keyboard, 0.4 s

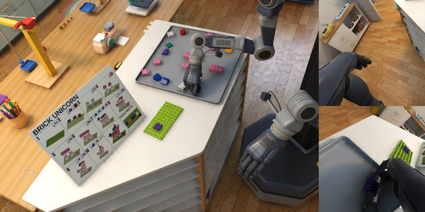R 24 1138 990, 0 100 0, -33 0 -95, 15, tips 17 25 106, 17 68 107, 7 44 69, -10 40 61, -21 40 56. L 181 903 475, 0 100 0, 87 0 50, 96, tips 15 12 123, 21 -106 124, 4 -106 125, -13 -107 122, -28 -104 102. Base. Camera 1139, -11 78 62, 99 14 0

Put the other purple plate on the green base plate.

R> r6 x15 middle 0 0 -4 ring 0 1 -3 little 0 -1 -3
